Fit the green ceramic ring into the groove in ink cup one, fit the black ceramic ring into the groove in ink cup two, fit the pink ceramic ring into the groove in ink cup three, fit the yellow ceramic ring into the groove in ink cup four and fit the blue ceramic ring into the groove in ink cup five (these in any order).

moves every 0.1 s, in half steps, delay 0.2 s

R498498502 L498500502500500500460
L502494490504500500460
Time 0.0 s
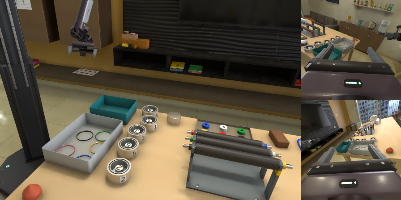C528 R361573407598507520518521404110e249505423 L418575507517507402402486483110e420495586

L508488470512502500460
L515480446522504500500
L519472424528504500460
L521468414534506500460
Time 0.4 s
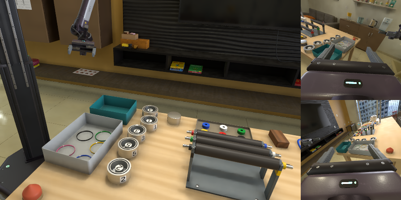C528 R361572407598507520518521404110e249505423 L420572500515516403402488483087e429489583

L521468412536506500460
L519468412534506502469
L517468412534506502500
L519466412536506500500
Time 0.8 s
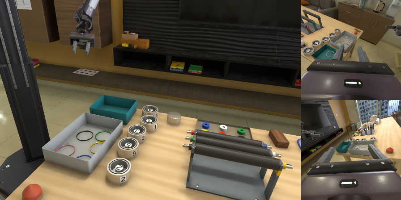C528 R361573407598507520518521404110e249505423 L425565480511541409402492484030e447475573

R498500502 L519466414536506500500
L517472424532506500500
L515476436526504500500
L515478446524504500500
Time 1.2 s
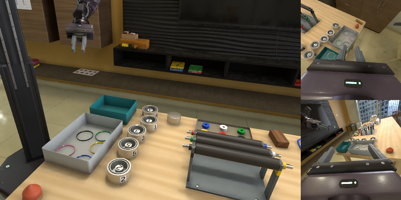C528 R361573407598507520518521404110e249505423 L429559460507563423401496487028e454465564

L516480450522504500500
L514482452522504500500e480610492
L512482452522504502500
L511482448522504502500
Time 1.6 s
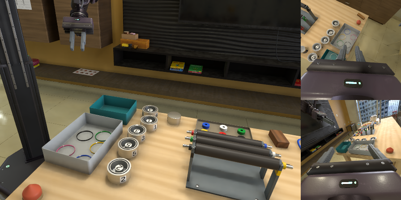C528 R361573407598507520518521404110e249505423 L433554448506575434401498489028e451481565

L513482444524504500500
L513478440526504500500
L511474436520504500500e515538364
R498498502 L513470430510504498500e523494388
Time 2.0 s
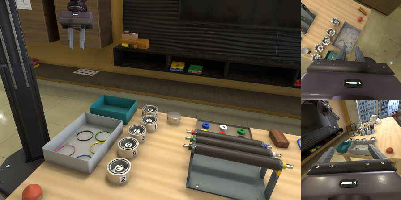C528 R361573407598507520518521404110e249505423 L436550435504585448400499491028e450503543

L515472438e525472418
L514480458e519470446
L508488478e510480468
Le504490486
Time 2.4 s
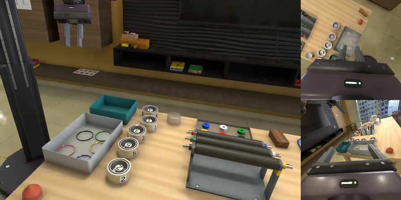C528 R361573407598507520518521404110e249505423 L439545421504588452400500493028e455499525

hold
hold
hold
hold
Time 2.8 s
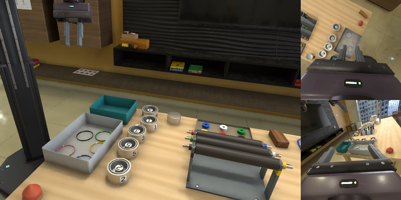C528 R361573407598507520518521404110e249505423 L440544420504587452400500493028e456498523

hold
L500498504
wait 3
R500500502
R500504502 L498504502
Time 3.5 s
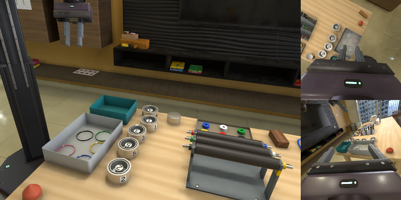C528 R361573407598507520518521404110e249505423 L440544420504587451400500493028e456498524

R498512502e502516500 L498512502e498514494
R498520502e500524498 L500520504e500526494
R500526502e502530498 L500526502e500532494
R500532502e502536500 L500532502e500534494
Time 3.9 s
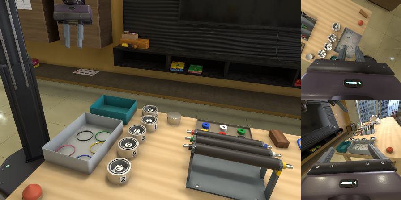C528 R361576407598507520518521404110e249508423 L440547420504587452400500493028e456501524

R500540502e504542500 L500540502e500540496
R500546502e506546500 L500544504e498544498
R500550502e508548500 L498550502e498544500
R498544504e504546500 L498546502e498542496
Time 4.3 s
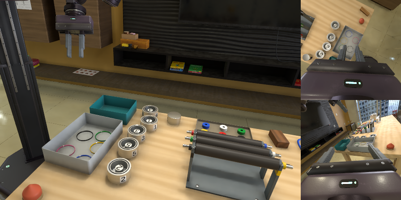C528 R361585407598507520518521404110e249516423 L440556420504587452400500493028e456509524

R500540502e502542500 L500540504e500542496
R498540502e502542498 L500538502500500500500e500542496
R500538502e502542500 L500540502e500542496
R500538502e502542500 L498538502e500542496
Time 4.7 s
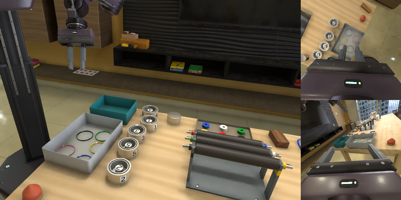C528 R361595407598507520518521404110e250526423 L440566420504587452400500493028e456519524

R500540502e504544498 L498540502e500542496
R500542502e504544498 L500540502e498542498
R498540502e502542500 L500538502e498542498
R498536502e500540500 L498536502e500540496
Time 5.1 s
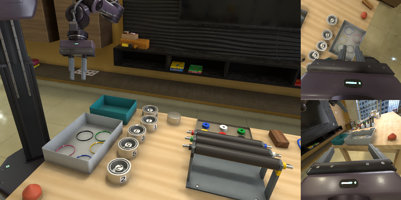C528 R361604407598507520518521404110e250536423 L440575420504587452400500493028e456528524

R498538502e502542498 L498540502e500540498
R500538502e504542498 L500540502e500540498
R500538502e502542498 L500538504e500540498
R500540502e502544500 L500538504e500542498
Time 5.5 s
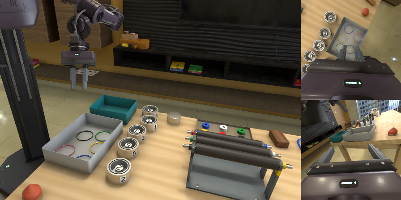C528 R361613407598507520518521404110e250544423 L440585420504587452400500493028e456537524

R500540502e502542500 L500538502e500544496
R500540502e502542500 L500540502e498542496
R500538502e502542500 L498540502e500542496
R498540502e502542498 L498540502e500542496
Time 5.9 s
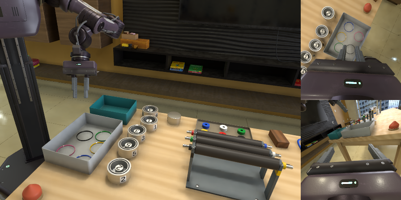C528 R361622407598507520518521404110e250554423 L440594420504587452400500493028e456546524

R498538500e502542498 L500538502e500542496
R500538500e502542500 L500538502e500542496
R500540502e502542500 L500538502e500542496
R500542504e504544500 L500542502e500542498
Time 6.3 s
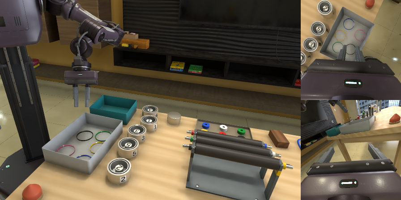C528 R361631407598507520518521404110e250563423 L440603420504587452400500493028e456555524

R500540502e502542500 L498542502e500542498
R500540502e502542500 L498540502e500542498
R498538502e502540498 L500536502e500542496
R498538502e502542500 L500538502e500542496
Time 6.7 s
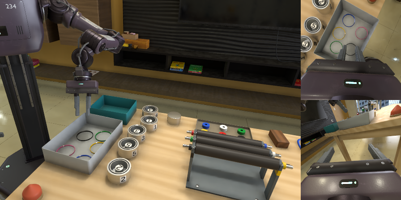C528 R361641407598507520518521404110e250572423 L440612420504587452400500493028e456565524

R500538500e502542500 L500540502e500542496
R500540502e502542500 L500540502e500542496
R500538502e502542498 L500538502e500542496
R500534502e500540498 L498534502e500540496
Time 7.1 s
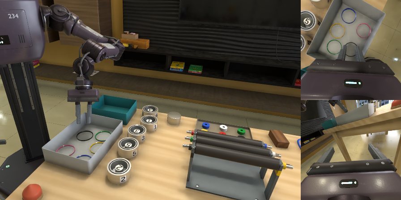C528 R361650407598507520518521404110e250581423 L440621420504587452400500493028e456574524

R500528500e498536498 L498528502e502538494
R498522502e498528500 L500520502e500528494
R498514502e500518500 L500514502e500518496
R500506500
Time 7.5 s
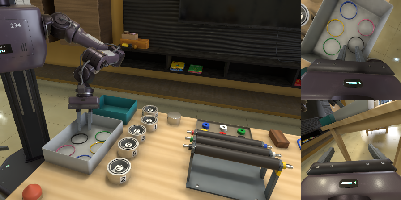C528 R361657407598507520518521404110e249589423 L440628420504587452400500493028e456582524

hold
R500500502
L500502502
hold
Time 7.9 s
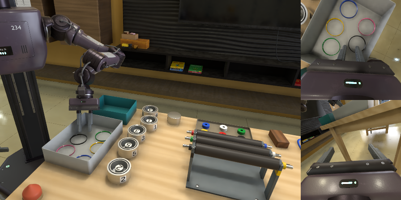C528 R361657407598507520518521404110e249590423 L440629420504587452400500493028e456583524

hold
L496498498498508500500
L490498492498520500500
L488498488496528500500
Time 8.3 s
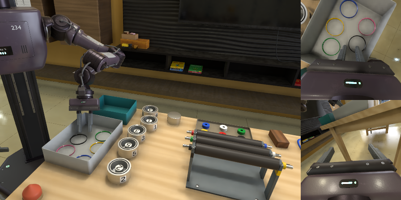C528 R361658407598507520518521404110e249590423 L440629420503587451400500495028e456583524

L488496486496530502500
L488496488496530502500
L488496488496530500500
L488498488496528500500
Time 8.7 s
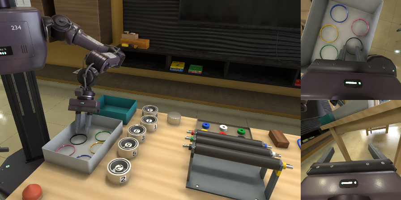C528 R361658407598507520518521404110e249590423 L437628417491586450402500517028e456582523

L488498490496522500500
L494498492498514500500
L496498496
L498500500
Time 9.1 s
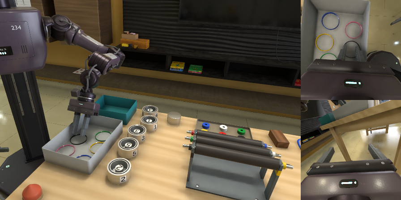C528 R361658407598507520518521404110e249590423 L435628414482585450406500534028e456582520

L498504502
hold
hold
L500500502
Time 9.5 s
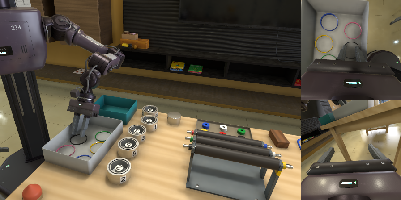C528 R361658407598507520518521404110e249590423 L435629414482585450406500534028e456582520

L500508502
L500516502
L500518502
L500514502
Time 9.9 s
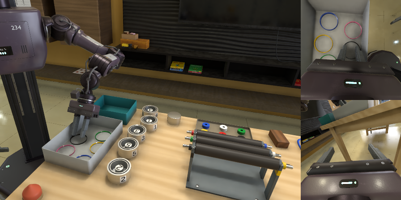C528 R361658407598507520518521404110e249590423 L435631414482585450406500534028e456583521

L500510502
L500506502500500500516
hold
hold
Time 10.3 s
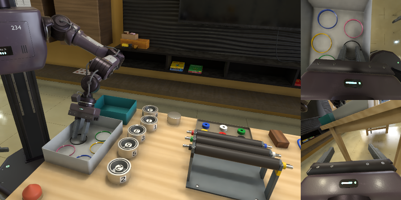C528 R361658407598507520518521404110e249590423 L435633414482585450406500534028e455584521

hold
hold
hold
hold
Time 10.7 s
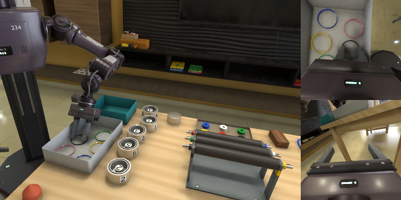C528 R361658407598507520518521404110e249590423 L435633414482585450406500534041e455584521

L500490500
L500482500
L502476502
L504476502
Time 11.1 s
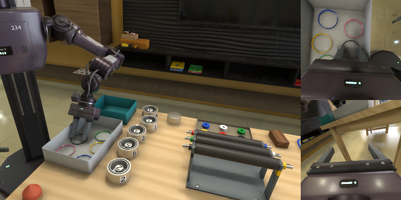C528 R361658407598507520518521404110e249590423 L435632414482585450406500534041e455583521

L502484502
hold
hold
L504480496
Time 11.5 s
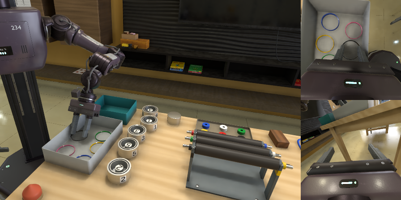C528 R361658407598507520518521404110e249590423 L435629414482585450406500534041e456582520

L512460488e514470482
L528448472500492500500e520450470
L548448456500484500500e512458456
L561460441500476500500e501474446
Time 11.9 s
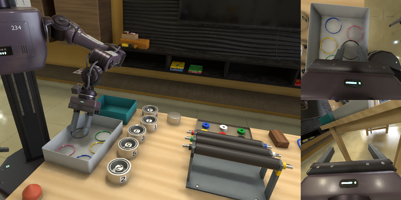C528 R361658407598507520518521404110e249590423 L439621410483585450405500532041e459576517

L567474435500470500500
L571482433500466500500
L573490433500464498500
L573498433498464498500
